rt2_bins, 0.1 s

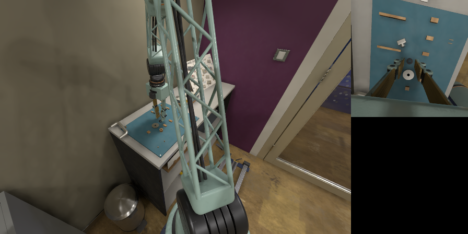R 540 -365 45, 0 0 -100, -100 -4 0, 40. Head -53 39. Camera 31 141 618, 46 -62 -63, -80 -60 0

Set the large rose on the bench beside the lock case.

0 129 135 133 128 128 139 198 128 128
